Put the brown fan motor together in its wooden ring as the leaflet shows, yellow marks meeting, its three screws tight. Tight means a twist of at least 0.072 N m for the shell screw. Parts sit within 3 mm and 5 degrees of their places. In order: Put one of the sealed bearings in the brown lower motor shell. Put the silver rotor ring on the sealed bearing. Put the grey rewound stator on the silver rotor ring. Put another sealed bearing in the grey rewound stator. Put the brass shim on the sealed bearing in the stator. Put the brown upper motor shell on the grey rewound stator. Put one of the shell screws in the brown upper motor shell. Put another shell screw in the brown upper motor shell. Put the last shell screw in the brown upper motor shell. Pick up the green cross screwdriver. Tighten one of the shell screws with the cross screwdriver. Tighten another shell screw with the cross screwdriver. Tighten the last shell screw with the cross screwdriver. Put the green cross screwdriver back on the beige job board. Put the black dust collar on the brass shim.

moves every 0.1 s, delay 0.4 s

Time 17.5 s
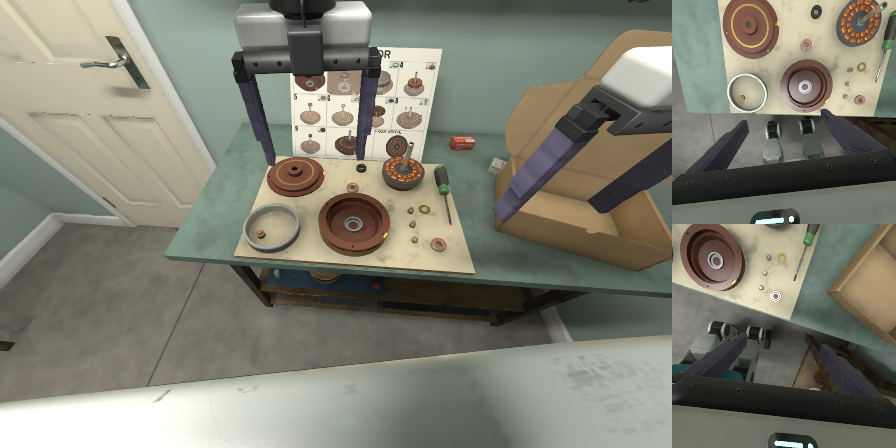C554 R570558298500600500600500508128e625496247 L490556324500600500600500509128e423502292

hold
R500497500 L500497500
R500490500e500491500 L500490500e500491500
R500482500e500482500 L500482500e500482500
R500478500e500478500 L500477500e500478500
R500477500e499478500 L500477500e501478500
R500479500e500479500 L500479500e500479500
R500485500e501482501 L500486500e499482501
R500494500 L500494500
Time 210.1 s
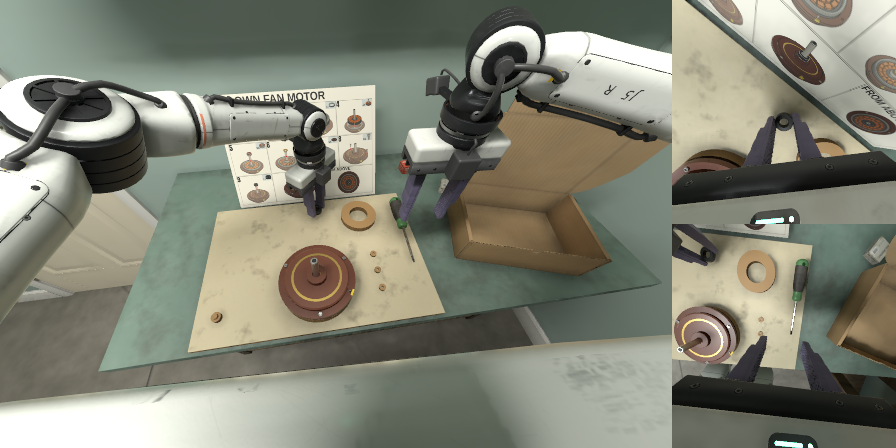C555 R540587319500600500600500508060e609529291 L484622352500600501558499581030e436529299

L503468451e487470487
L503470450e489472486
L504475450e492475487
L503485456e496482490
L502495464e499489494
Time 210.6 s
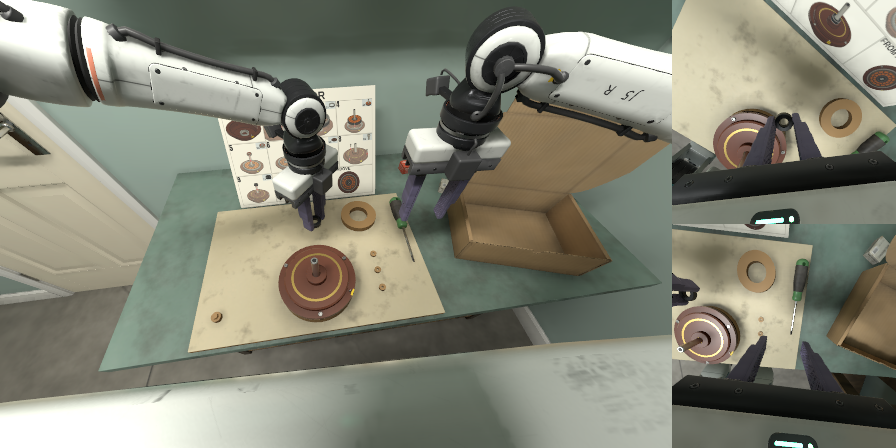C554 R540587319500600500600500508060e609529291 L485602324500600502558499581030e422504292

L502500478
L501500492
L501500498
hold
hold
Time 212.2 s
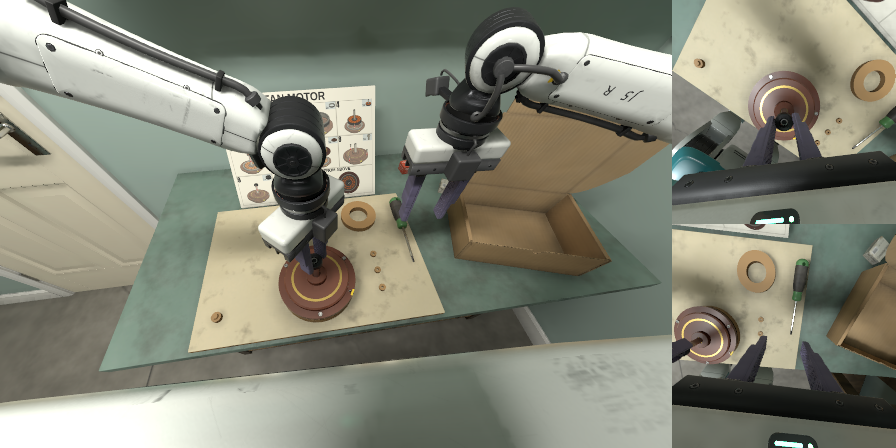C554 R540587319500600500600500508060e609529291 L487600300500600500558500581030e421498290

Le501502501
L500501500
hold
hold
L500501500500500500513
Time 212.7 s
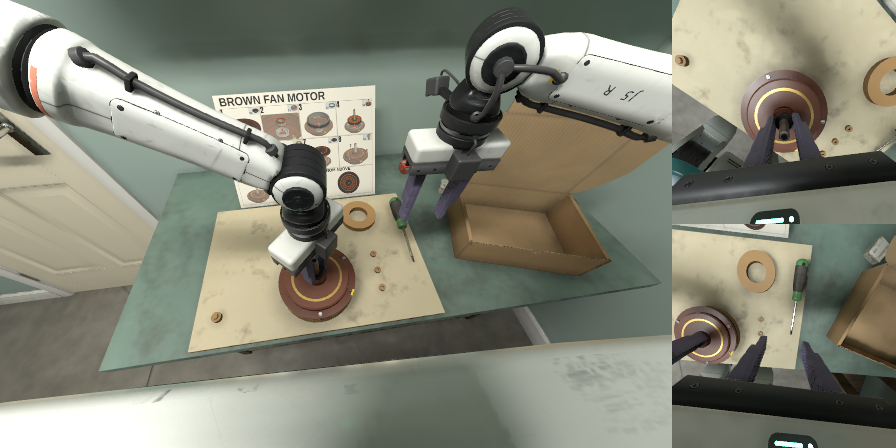C554 R540587319500600500600500508060e609529291 L487612300500600500558500581030e424504293

hold
hold
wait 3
L500490500
L500473500
L494461499500502500500
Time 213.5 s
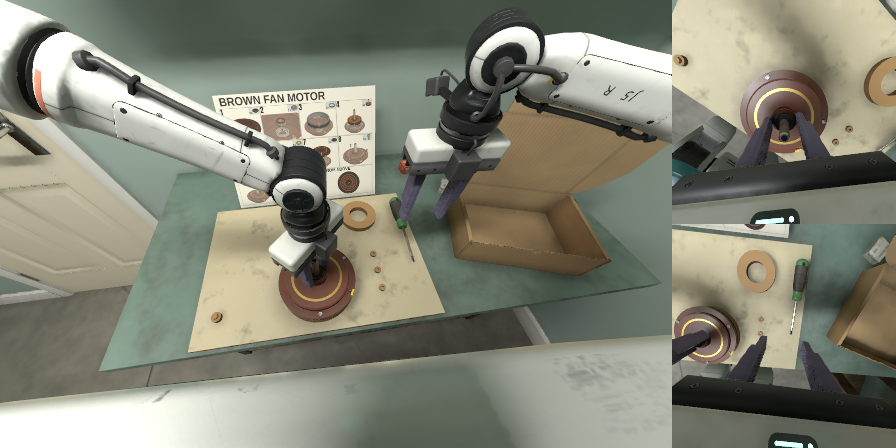C554 R540587319500600500600500508060e609529291 L487612300500600500558500581043e424504293

L484456496499505500500e475478482
L470464493499513500500
L455479490500522500500
L446489487500528500500
L443493487499529501500e445508467
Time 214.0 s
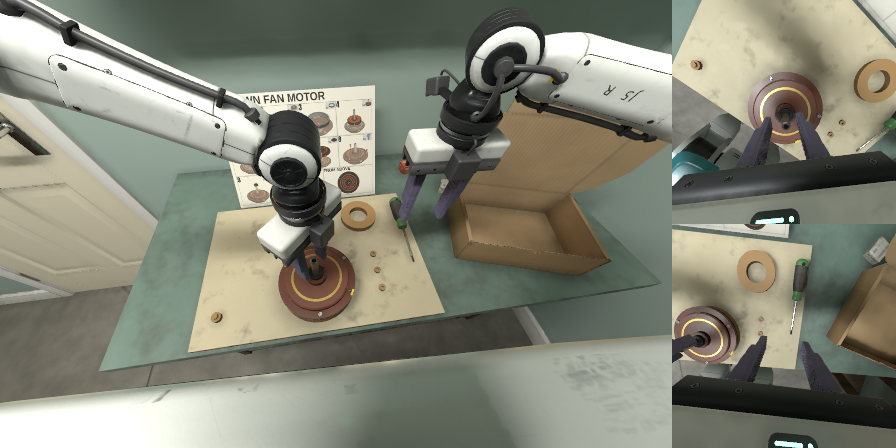C554 R540587319500600500600500508060e608529291 L484596299500600500561500579043e417496287

L442494486499529501500e447511461
L442494486500529501500e449516455
L446495487500526501500
L455496489499521501500
L470498493499514502500
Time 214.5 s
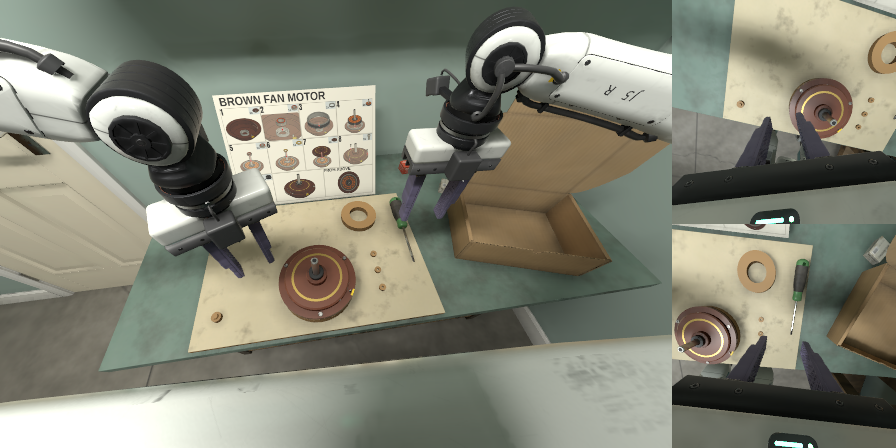C555 R540587319500600500600500508060e609529291 L455589293501600500591499540043e386499270

L487500497
L497501500500502501500
hold
L500500500
hold
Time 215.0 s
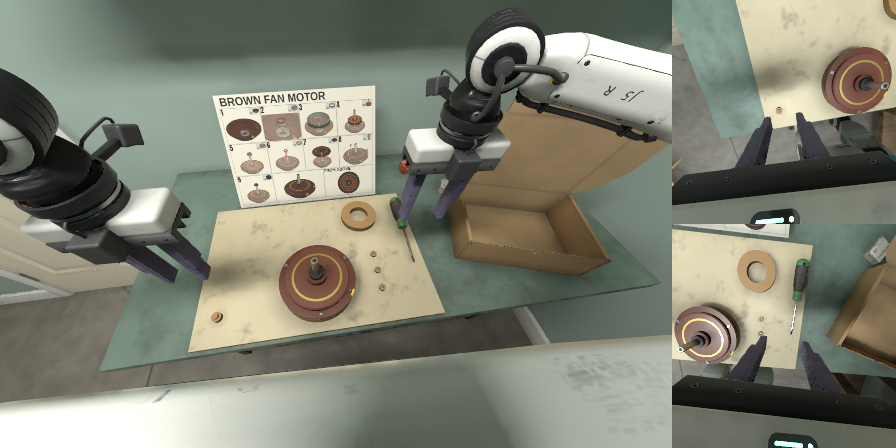C554 R540587319500600500600500508060e609529291 L436587288501600500600499509043e370508252

hold
hold
hold
hold
hold
